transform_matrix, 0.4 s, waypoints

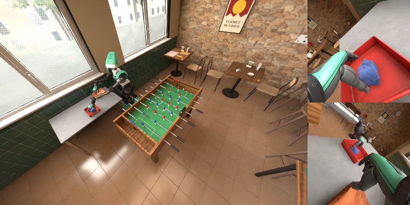R 529 -29 155, 16 14 -98, 75 63 21, 41, tips 15 8 124, 15 85 126, 6 44 74, -10 40 66, -21 39 59. L 757 185 56, 10 1 -99, -99 -8 -10, 96, tips 15 12 123, 21 -104 125, 3 -106 125, -12 -107 121, -29 -105 102. Base. Camera 635 1816 1436, -41 -53 -74, -74 67 -6
right matrix: -0.643 0.749 0.162 0.529 0.766 0.628 0.136 -0.029 0.000 0.212 -0.977 0.155; gripper: 0.041; thumb: 0.015 0.008 0.124; index: 0.015 0.085 0.126; middle: 0.006 0.044 0.074; ring: -0.010 0.040 0.066; little: -0.021 0.039 0.059
left matrix: 0.082 -0.991 0.101 0.757 -0.997 -0.081 0.006 0.185 0.003 -0.102 -0.995 0.056; gripper: 0.096; thumb: 0.015 0.012 0.123; index: 0.021 -0.104 0.125; middle: 0.003 -0.106 0.125; ring: -0.012 -0.107 0.121; little: -0.029 -0.105 0.102
base: 0.000 0.000 0.000

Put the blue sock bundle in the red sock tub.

right middle: 0.006 0.043 0.074; ring: -0.010 0.040 0.065
left matrix: 0.082 -0.990 0.115 0.752 -0.997 -0.082 0.008 0.185 0.002 -0.115 -0.993 0.086; thumb: 0.015 0.013 0.123; index: 0.021 -0.106 0.125; middle: 0.004 -0.106 0.126
